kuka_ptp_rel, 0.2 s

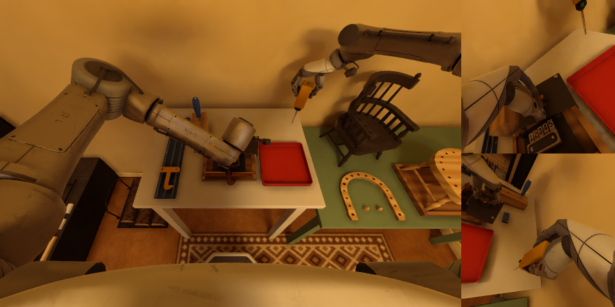R joints 80 63 -86 81 121 -45 -44, 739 -292 222, 3 -2 -100, 43 90 0, 36, tips 14 23 134, 24 75 135, 7 75 135, -11 75 131. L joints 80 26 -107 109 29 -75 119, 587 -45 93, 5 1 -100, -100 3 -5, 0, tips 18 -41 122, 19 -63 123, 7 -49 68, -11 -47 60. Torso joints 844. Base. Head 0 55. Camera 131 -2 681, 57 0 -82, 0 -100 0

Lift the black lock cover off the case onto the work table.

R: PTP_REL {A1 0.21, A2 0.15, A3 -0.02, A4 0.20, A5 -0.01, A6 -0.09, A7 0.19}
R: GRIP(20.7)
R: SET_thumb({thumb_x 0.0, thumb_y -1.0, thumb_z 0.0})
L: PTP_REL {A1 1.29, A2 -3.02, A3 0.29, A4 -8.50, A5 2.24, A6 7.51, A7 -5.74}
L: GRIP(0.5)
SET_torso({t1 -2.1})
